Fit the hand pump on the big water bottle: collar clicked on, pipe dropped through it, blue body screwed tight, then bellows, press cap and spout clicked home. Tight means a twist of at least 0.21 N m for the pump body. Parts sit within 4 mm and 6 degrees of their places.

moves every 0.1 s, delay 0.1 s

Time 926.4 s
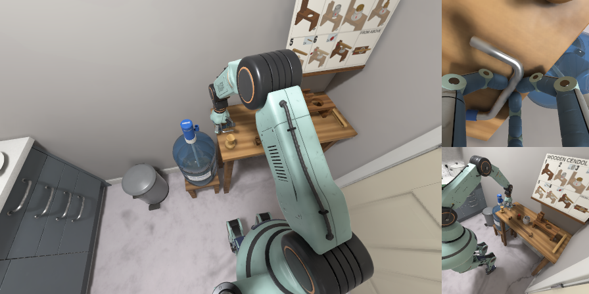C559 R496668386500600500403500477014t500480633i507505633m486508632e521548325

Rt500505498i496497496m505497497
Rt500508496i492495493m509495494
Rt500509495i490493491m510495493
R500499500i491493493m507496495
R500495500t500508496m506496496
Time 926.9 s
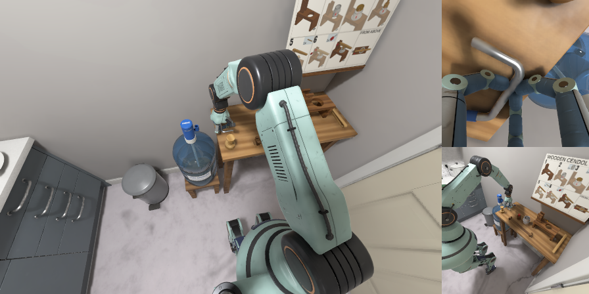C559 R496668386500600500403500478007t500482632i505505631m492506629e521548325

R500491500
R500489500
R500489500
hold
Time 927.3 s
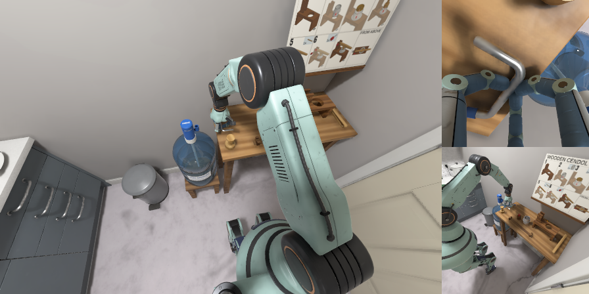C559 R496664386500600500403500478007t500482632i504505631m491505630e522545324

R500498500
hold
hold
R500498500
R499495501
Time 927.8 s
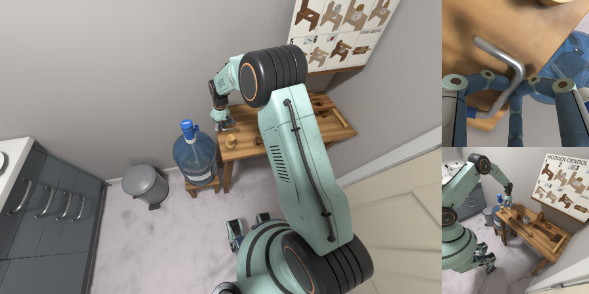C559 R496663386500600500403500478007t500482632i504505631m491505630e522545323

R496491503503502501500
R491489507505505503500
R485489512509509506500
R478489518513513510500
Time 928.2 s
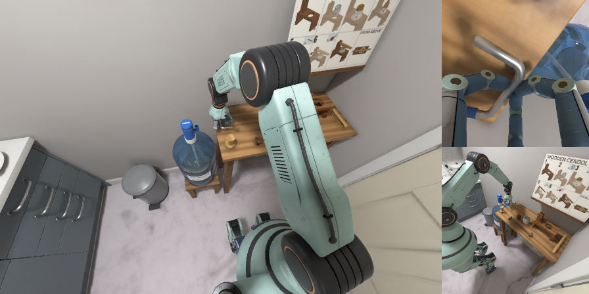C559 R493659389497600506402498483007t500482632i504505631m491505630e522542322

R472489521516516513500
R469489522518518516500
R470490521518519518500
R474492518517519519500
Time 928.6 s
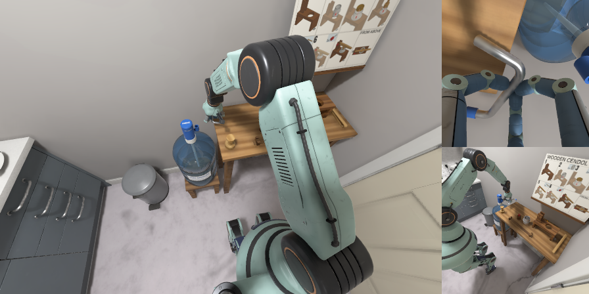C559 R481654398481593532402479505007t500482632i504505631m491505630e520539318

R480495514517519519500
R486497510517520520500
R494497505517519520500
R499496501517518520500
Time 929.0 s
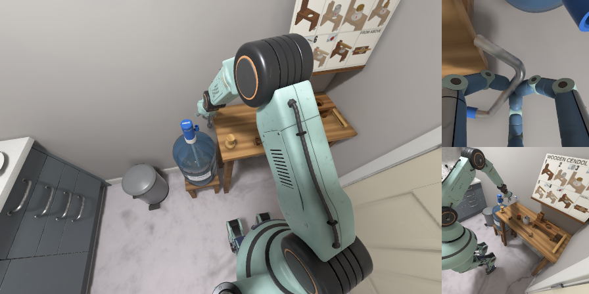C559 R473651405469571563420445524007t500482632i504505631m491505630e518539317

R503492495517517520500
R506488491518515521500
R506482486518513522500
R505478480517512523500
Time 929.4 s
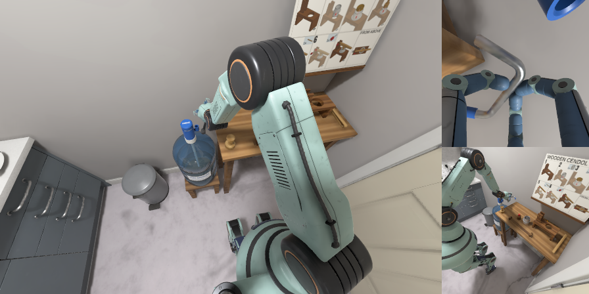C559 R474646403468546583444420523007t500482632i504505631m491505630e515540317

R504475474516509525500
R503476470515506525500
R500482470511504522500
R498490472508502518500
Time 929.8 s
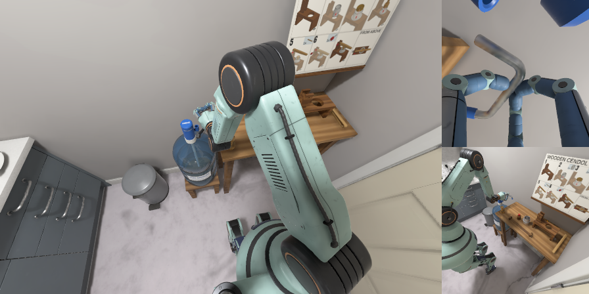C559 R476634389468513594483402507007t500482632i504505631m491505630e510542316

R497498479505500512500
R496504487503500507500
R496506494
R497505498
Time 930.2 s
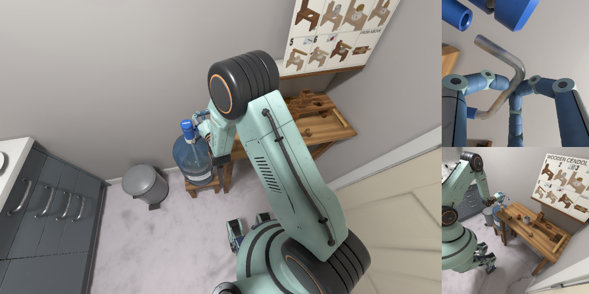C559 R475634383467504594495400503007t500482632i504505631m491505630e506546316

hold
hold
hold
R499501500
R498501501501499499500
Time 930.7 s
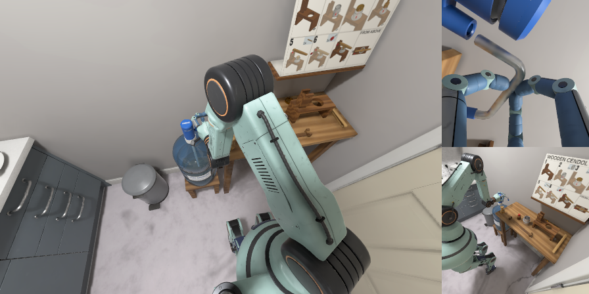C559 R474635383467504594495400502007t500482632i504505631m491505630e506547317

R497501502
R496501503501500499500t500509495i493492493
R497501502501500499500
R499502501
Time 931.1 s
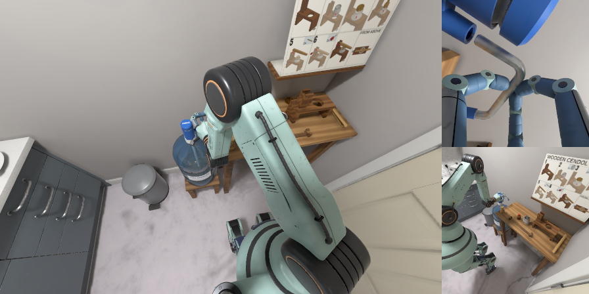C559 R473636383466503594494400501007t500483632i504505631m491505630e505548317

R500503500
R500504500
R500504500
R500505500
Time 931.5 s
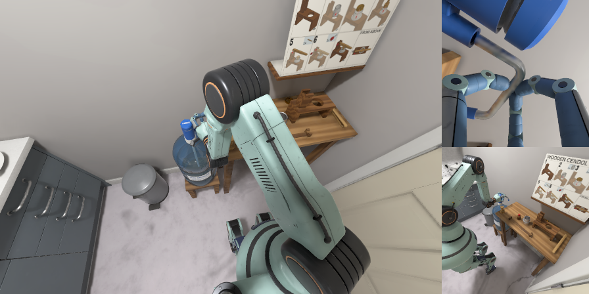C559 R473638384466503594494400501007t500483632i504505631m491505630e505549318

R500506500
R500506500
R500505500
R500505500
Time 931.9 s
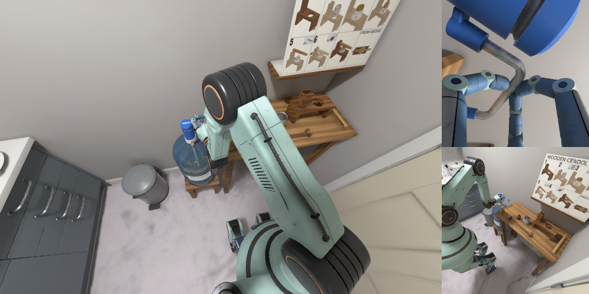C559 R473640384466503594494400501007t500483632i504505631m491505630e504552319

R500506500
R500506500
R500505500
R500505500
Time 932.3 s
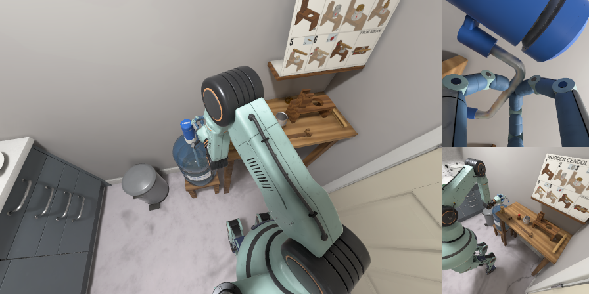C559 R473642384466503594494400501007t500483632i504505631m491505630e503554320

R500506500
R500500500
hold
Ri493490493m507495495
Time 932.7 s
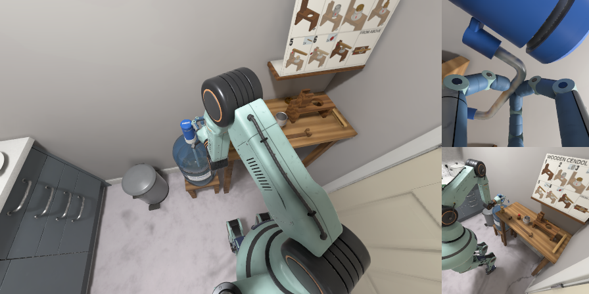C559 R473643384466503594494400501007t500483632i504506631m491506630e503554320

hold
hold
hold
R498502499
R497504499
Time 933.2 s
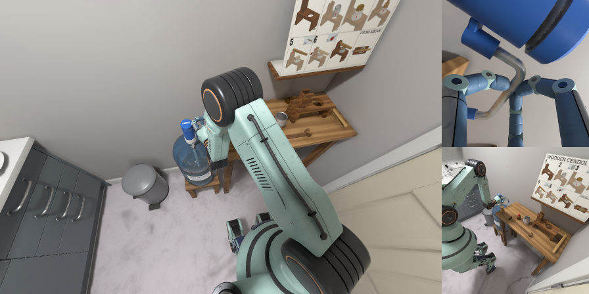C559 R472643384466503594494400500007t500483632i504506631m492506630e503555320

R497506498
R496508498500500500500
R494509498t500508496i493488493m508493494
R494509498t500506497
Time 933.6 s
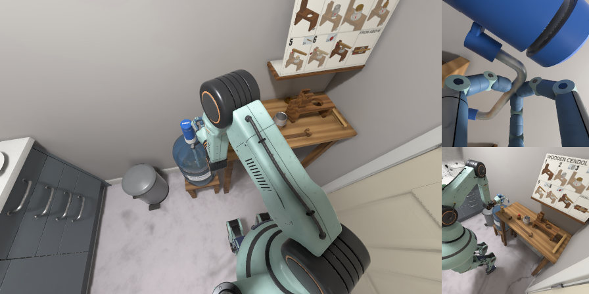C559 R471644384467502594494400500008t500487631i502509632m490508631e501557320

R495509498t500506497i493488492
Ri493487491m511491493
Ri493487491
Rt500505497
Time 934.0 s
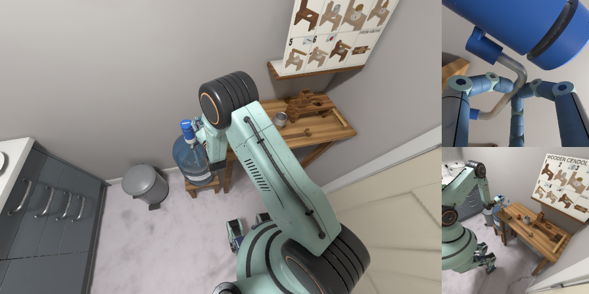C559 R471644383467502594494400500009t500488631i501510633m489510632e501557320

hold
R494510498i493486491
R493512497t500505497
R494512497i493485490
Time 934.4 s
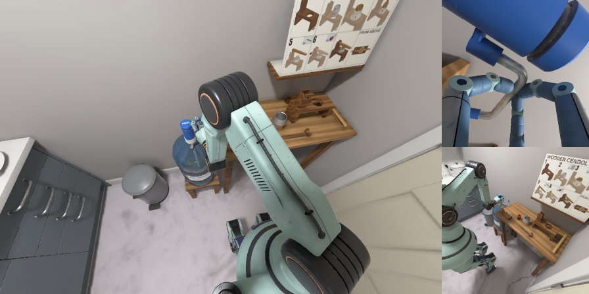C559 R471645383467501594494400499010t500490630i500512633m488511633e500558320

hold
Rm513488491
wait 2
R496506498
R498503499
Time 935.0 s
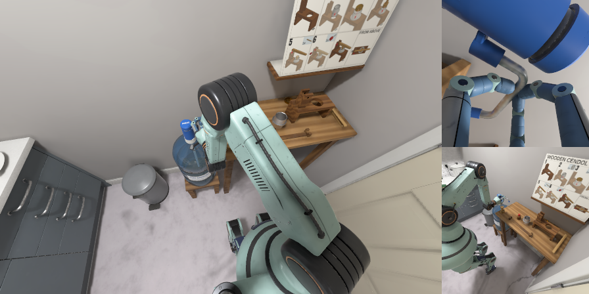C559 R471645383467501594494400499010t500490630i499512633m488512633e500558320

R500500499i493484490m513488491
R502498499t500504498i493491492m510491494
R502497500t500503499i498497498m503498498
R502497499t500501499i500503500m499503500
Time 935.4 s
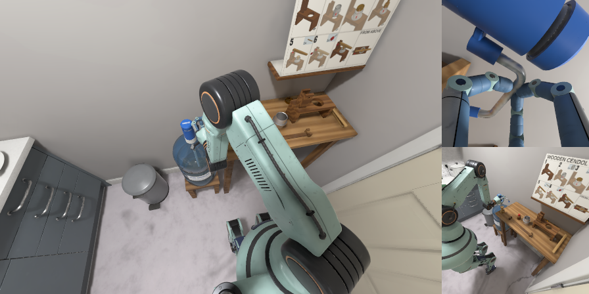C559 R472644383466503594494400501009t500487632i500509634m489509633e502556320

Rt500499498i502504499m497504500
R502498500t500497498i504505499m495505500
Rt500488500i517506499m491504500
Rt500487502i517502500m494501500
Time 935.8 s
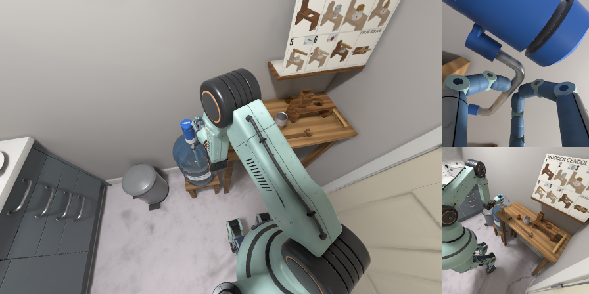C559 R473643383467502594494400500022t500481631i507514633m483514633e503555320

Rt500494501i514499500m496499500
Rt500501500i507498500
Ri503498500
hold
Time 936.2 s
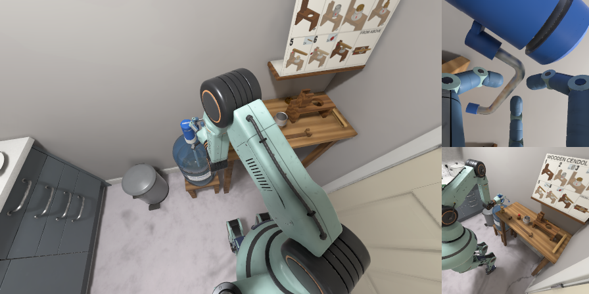C559 R473643383467502594494400500033t500475632i520513633m480513633e503555320

Rm500499499
hold
R501500497
R502500493
R505498486
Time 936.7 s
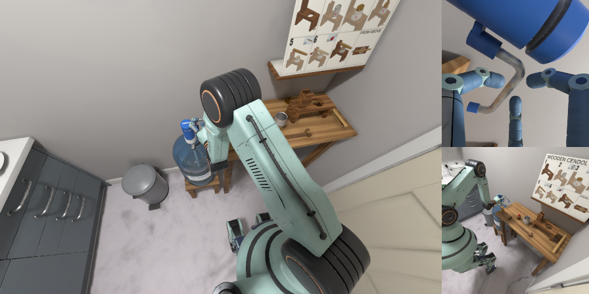C559 R473643381467503594494400500032t500476632i521513633m480512632e502555319

R507494480
R509488473
R511481469
R511477467
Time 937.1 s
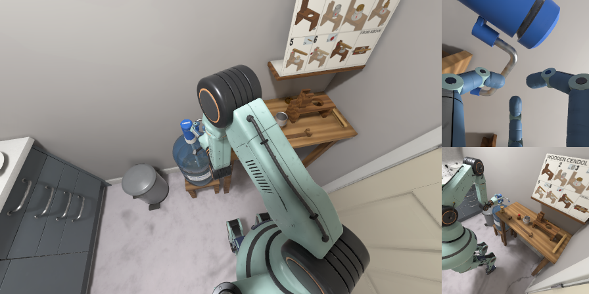C559 R477638370466503594494400501032t500476632i521513633m480512632e502549316

R511478470
R508483477
R506489485
R503495493
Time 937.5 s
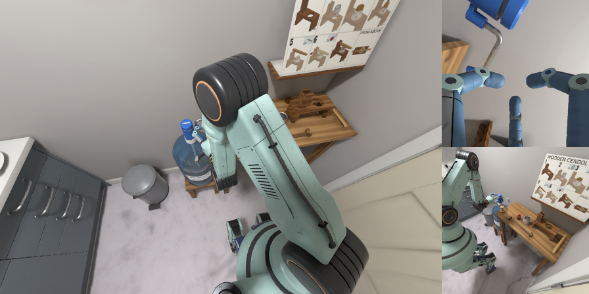C559 R481631360466503594494400501032t500476632i521513633m480512632e502542311

hold
hold
hold
hold
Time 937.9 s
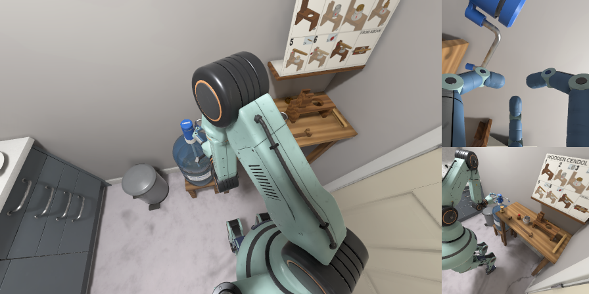C559 R481630359467502594494400500032t500476632i521513633m480512632e502542310

hold
hold
hold
hold
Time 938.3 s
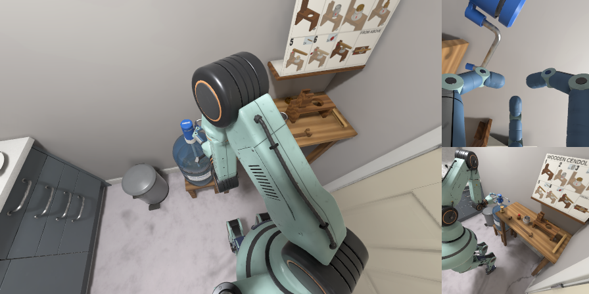C559 R481630359467502594494400500032t500476632i521513633m480512632e502542310

done
